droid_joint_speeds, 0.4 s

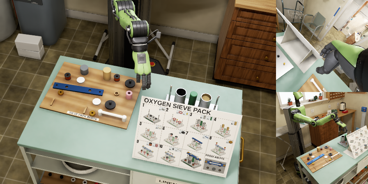R joints 72 9 48 -82 7, 766 -259 305, 2 2 -100, 97 -24 1, 47, tips 15 16 124, 24 78 125, 6 78 125, -10 41 66. Torso joints 757. Base. Camera 1705 -696 1500, -58 25 -78, 35 94 4

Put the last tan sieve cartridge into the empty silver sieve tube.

[-0.48, 0.08, 0.88, -0.41, 0.16, 0.48, 0.000, -0.002, 0.000, 0.000, 0.002, 0.000, 0.000, 0.002, 0.000, 0.000, 0.000, 0.000, 0.000, 0.000, 0.000, 0.000]
